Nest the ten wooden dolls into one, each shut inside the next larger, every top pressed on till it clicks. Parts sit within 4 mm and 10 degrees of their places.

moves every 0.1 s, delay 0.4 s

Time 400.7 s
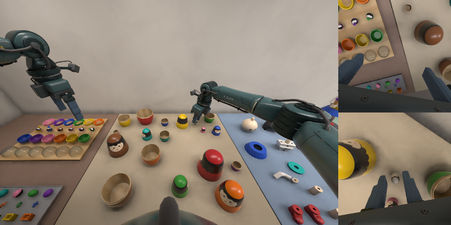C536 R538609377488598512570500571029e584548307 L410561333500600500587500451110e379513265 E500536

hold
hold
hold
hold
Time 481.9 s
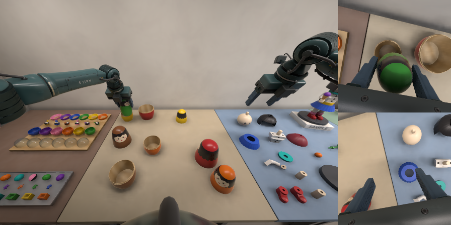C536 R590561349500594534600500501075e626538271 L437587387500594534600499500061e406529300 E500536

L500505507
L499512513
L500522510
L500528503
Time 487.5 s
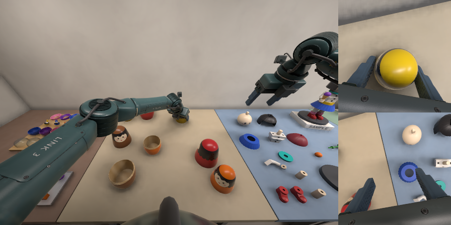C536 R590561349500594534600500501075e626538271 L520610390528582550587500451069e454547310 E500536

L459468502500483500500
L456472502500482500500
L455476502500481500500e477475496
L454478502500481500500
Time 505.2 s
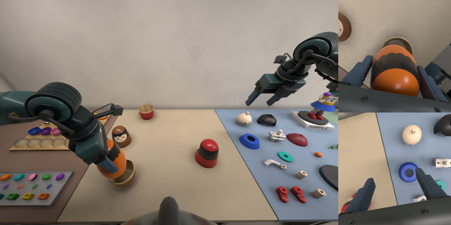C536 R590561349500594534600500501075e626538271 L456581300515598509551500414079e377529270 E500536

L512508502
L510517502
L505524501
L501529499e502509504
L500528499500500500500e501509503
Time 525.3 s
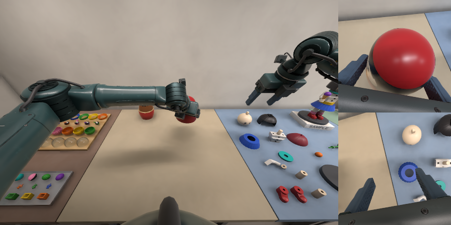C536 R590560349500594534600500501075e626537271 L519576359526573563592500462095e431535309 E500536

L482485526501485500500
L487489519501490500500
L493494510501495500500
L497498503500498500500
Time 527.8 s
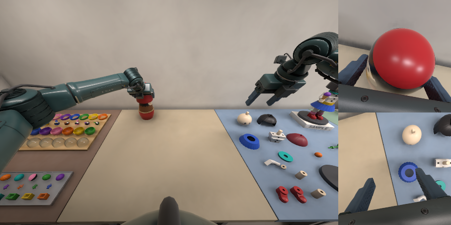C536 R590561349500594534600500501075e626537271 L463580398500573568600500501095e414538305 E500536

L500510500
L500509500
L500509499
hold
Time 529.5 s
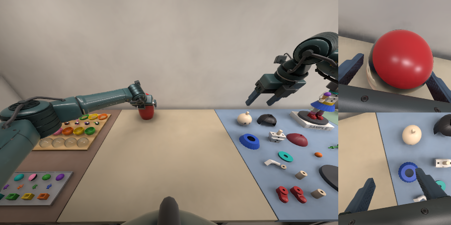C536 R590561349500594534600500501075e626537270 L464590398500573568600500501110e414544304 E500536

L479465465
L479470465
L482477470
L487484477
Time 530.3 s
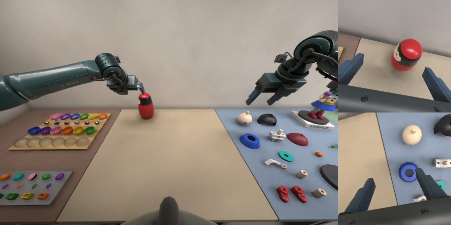C536 R590560349500594534600500501075e626536271 L452561378500573569600500501110e395530292 E500536

hold
hold
hold
hold
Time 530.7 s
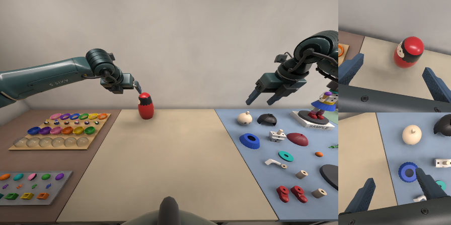C536 R590560349500594534600500501075e626537271 L450558374500573568600500501110e393529290 E500536

hold
hold
hold
hold
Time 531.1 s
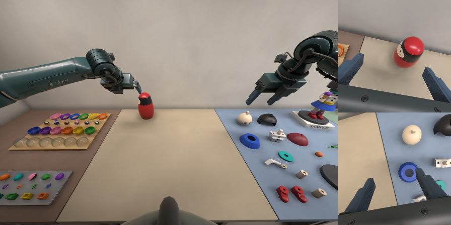C536 R590560349500594534600500501075e626537271 L450559375500573568600500501110e393529290 E500536

hold
hold
hold
hold
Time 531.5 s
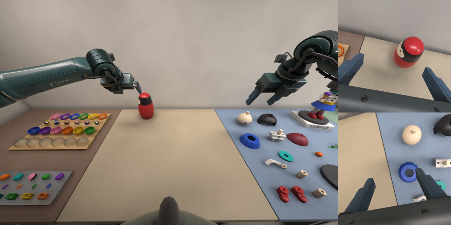C536 R590560349500594534600500501075e626537271 L450559375500573568600500501110e393529290 E500536

done
